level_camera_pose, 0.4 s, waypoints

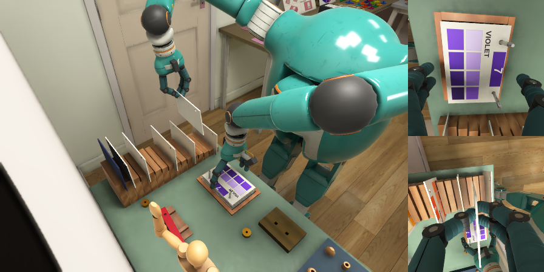R -89 445 684, 15 98 10, 80 -18 57, 0, tips 0 -6 144, 12 7 146, -12 8 146. L 75 647 511, -6 100 -6, -78 -9 -62, 121, tips 0 70 145, 12 -68 146, -12 -68 146. Base. Camera 1472, -1 68 73, 100 1 0
R478611421515598510580482557000t500500500i500500500m500500500 L519662378494600494422491438121t500500500i500500500m500500500 B500500500

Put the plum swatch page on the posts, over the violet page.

R474618394553579530569439539000t500525485i500481490m500482490 L514637381456585472429448453121t500501500m500501500
